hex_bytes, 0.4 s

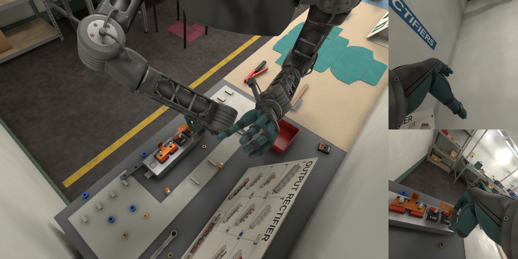R 11 687 496, -5 99 10, -53 -11 84, 0, tips 17 38 107, 19 51 109, 7 45 63, -10 43 56. L 92 411 270, -82 15 -55, -27 75 61, 96, tips 15 12 123, 21 -106 124, 4 -106 125, -13 -107 122. Base. Camera 805, 2 81 58, 100 -3 0

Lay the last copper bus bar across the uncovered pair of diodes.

8167F48B67EB834624FF9800800800800800800800800800800800800800800800800800800000800800800800800800800800800800800800800800800
